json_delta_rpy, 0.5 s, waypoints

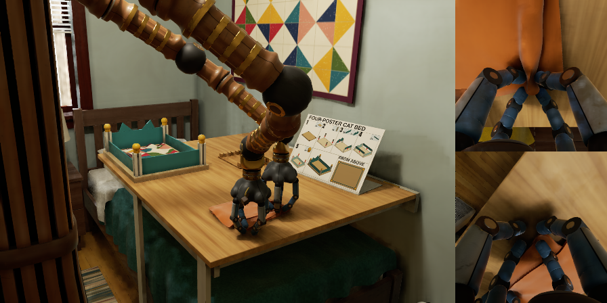R 534 -116 22, 0 1 -100, 0 100 1, 31, tips 0 -25 179, 25 0 179, 0 25 179, -25 0 179. L 709 -50 32, 0 0 -100, 71 70 0, 21, tips 0 21 179, 23 -1 179, 0 -20 179, -24 0 179. Base. Camera -167 -1084 645, 51 81 -29, 85 -53 2

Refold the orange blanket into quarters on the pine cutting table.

{"right": {"position": {"x": -0.4, "y": -0.5, "z": -4.4}, "rotation": {"roll": -1.0, "pitch": 0.3, "yaw": 0.5}, "grip": 0.20, "thumb": {"thumb_x": 0.0, "thumb_y": 0.5, "thumb_z": -0.9}, "index": {"index_x": 0.6, "index_y": 0.0, "index_z": 0.2}, "middle": {"middle_x": 0.6, "middle_y": 8.4, "middle_z": 3.9}, "ring": {"ring_x": -0.2, "ring_y": 0.4, "ring_z": 0.0}}, "left": {"position": {"x": 1.0, "y": 4.8, "z": -1.0}, "rotation": {"roll": 0.0, "pitch": -0.1, "yaw": 0.0}, "grip": 0.00, "thumb": {"thumb_x": 0.0, "thumb_y": -10.0, "thumb_z": 0.2}, "index": {"index_x": -10.1, "index_y": 1.7, "index_z": 0.0}, "middle": {"middle_x": 0.5, "middle_y": 10.7, "middle_z": -0.1}, "ring": {"ring_x": 9.4, "ring_y": 0.0, "ring_z": 0.4}}, "base": {"forward": 0.1, "left": -0.1, "turn_left": 0.0}}
